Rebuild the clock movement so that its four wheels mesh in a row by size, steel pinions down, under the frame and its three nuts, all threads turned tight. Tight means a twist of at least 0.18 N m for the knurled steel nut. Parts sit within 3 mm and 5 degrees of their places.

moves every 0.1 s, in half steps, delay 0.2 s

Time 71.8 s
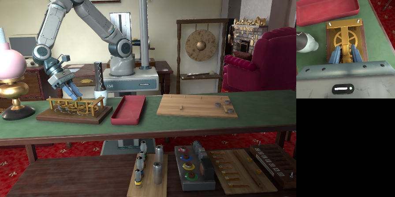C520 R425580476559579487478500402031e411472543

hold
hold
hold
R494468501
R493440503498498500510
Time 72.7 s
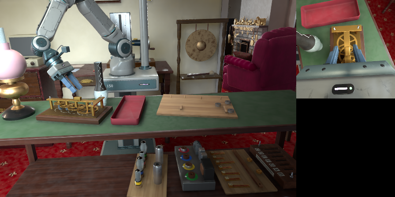C520 R429569478559580490487497401041e417466547

R616508510484448507500
R616510510484448507500
R616510512484448507500
R614510512484448507500
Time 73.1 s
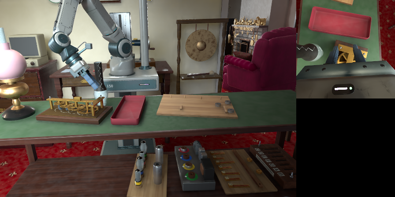C520 R452570480556583502522487403041e424463545

R614510512484450507500
R614510510484450509500e541502473
R614510510482448509500
R614512510483448507500
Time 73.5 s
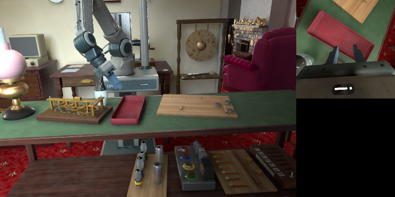C520 R475572482548587511556479420041e432463540

R614512510484448507500
R612510508484450507500
R612510508484450507500
R612510508484450507500
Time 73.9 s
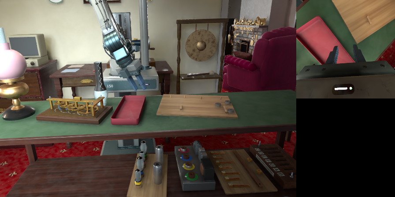C520 R498574484538591517582476448041e444464533

R612510508484448509500
R613510506482448509500
R611510505483448507500e574524470
R611510505484450507500e576530471
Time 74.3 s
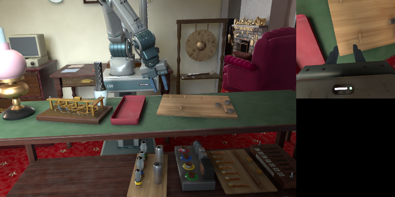C520 R521576486526595518596477484041e459468526

R611512505484450507500
R613512506482448509500
R613514506483448507500
R613516504484450507500
